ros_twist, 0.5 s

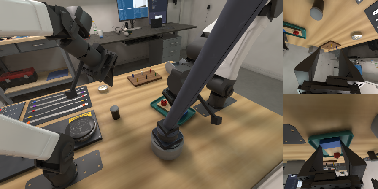R 81 -128 19, 42 9 -90, -25 97 -1, 56. L 264 106 139, 32 -53 -79, 88 47 4, 59. Camera -192 159 385, 74 -33 -59, -45 -89 -6

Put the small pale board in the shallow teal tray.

right_twist: {linear: {x: 0.001, y: -0.007, z: 0.017}, angular: {x: -0.03, y: -0.01, z: 0.01}}
right_gripper: {position: 0.067}
left_twist: {linear: {x: 0.000, y: 0.000, z: 0.000}, angular: {x: 0.00, y: 0.00, z: 0.00}}
left_gripper: {position: 0.059}
